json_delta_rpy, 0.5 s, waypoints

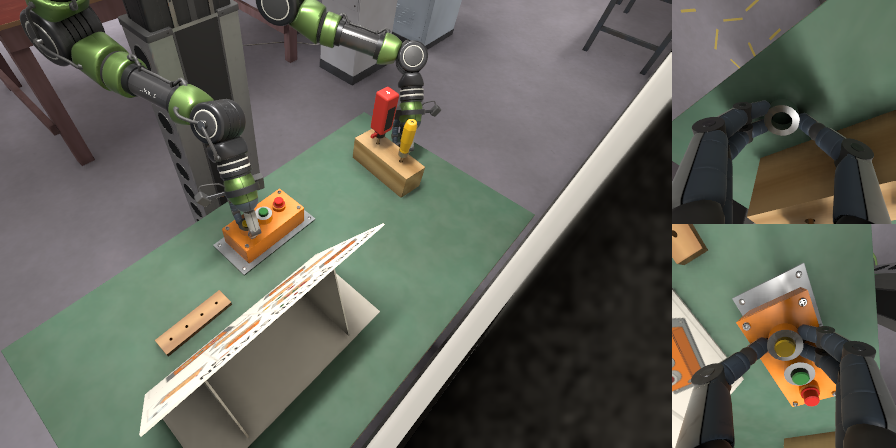R 319 -197 924, 0 0 -100, -95 31 0, 30, tips 0 -24 144, 12 23 146, -12 23 146. L 371 305 871, 0 0 -100, 79 -62 0, 28, tips 0 22 144, 12 -23 146, -12 -23 146. Base. Camera 777 -469 1604, -38 48 -79, 73 68 6

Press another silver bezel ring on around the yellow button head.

{"right": {"position": {"x": 0.1, "y": -0.5, "z": -1.8}, "grip": 0.36, "thumb": {"thumb_x": 0.0, "thumb_y": -8.3, "thumb_z": 1.1}, "index": {"index_x": 0.0, "index_y": 7.7, "index_z": 0.0}, "middle": {"middle_x": 0.0, "middle_y": 7.9, "middle_z": 0.1}}, "left": {"position": {"x": 0.3, "y": -0.1, "z": -0.2}, "grip": 0.10, "thumb": {"thumb_x": 0.0, "thumb_y": -30.7, "thumb_z": -14.4}, "index": {"index_x": 0.0, "index_y": 29.2, "index_z": -13.4}, "middle": {"middle_x": 0.0, "middle_y": 30.2, "middle_z": -13.6}}, "base": {"forward": -0.1, "left": 0.0, "turn_left": 0.0}}
